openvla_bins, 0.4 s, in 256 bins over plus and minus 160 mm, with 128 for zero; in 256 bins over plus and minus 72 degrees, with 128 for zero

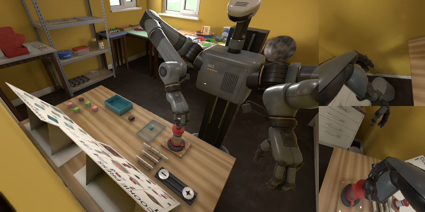R 90 64 681, -2 77 64, 36 60 -71, 32, tips 16 22 123, 26 72 125, 6 71 124, -14 42 56. L 316 193 453, -7 83 56, 1 -56 83, 69, tips 17 -4 124, 27 -89 125, 6 -89 125, -13 -40 67. Base. Camera 647, 2 -79 -62

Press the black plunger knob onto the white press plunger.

128 127 127 128 128 128 176 129 114 128 129 142 128 128 142 128 128 126 134 128 128 128 128 128 128 183 128 128 128 128 128 128 128 128 128 128 128 128 128 128 128
